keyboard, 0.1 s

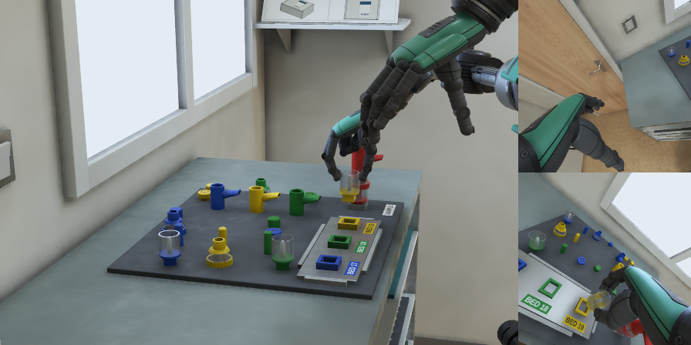R 165 428 1459, 0 100 1, -96 0 29, 31, tips 15 24 124, 24 70 125, 6 69 125, -10 42 56, -22 42 51. L 184 217 926, 1 100 0, 99 -1 11, 96, tips 15 12 123, 21 -106 124, 4 -106 125, -13 -107 122, -28 -104 102. Base. Camera 553, 0 28 96, 100 2 0

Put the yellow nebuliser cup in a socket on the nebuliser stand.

R> f8 s1 x14
